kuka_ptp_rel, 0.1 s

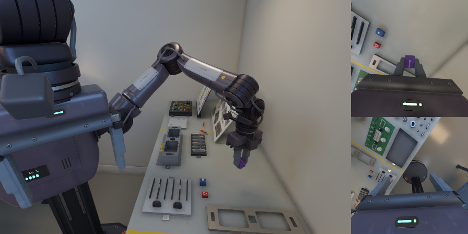R joints 166 -13 -139 70 -21 91 -159, 436 79 355, 0 0 -100, 0 -100 0, 110. L joints -2 130 -15 93 -69 39 -94, 381 558 118, 1 0 -100, 17 98 0, 26. Torso joints 622. Base. Camera 674 92 536, -76 49 -43, 55 83 -2

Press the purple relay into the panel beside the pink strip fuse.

R: PTP_REL {A1 -0.01, A2 0.05, A3 0.00, A4 0.10, A5 0.00, A6 -0.08, A7 -0.02}
L: PTP_REL {A1 3.70, A2 -0.01, A3 -2.72, A4 2.06, A5 -0.43, A6 -0.76, A7 6.20}
L: GRIP(0.7)
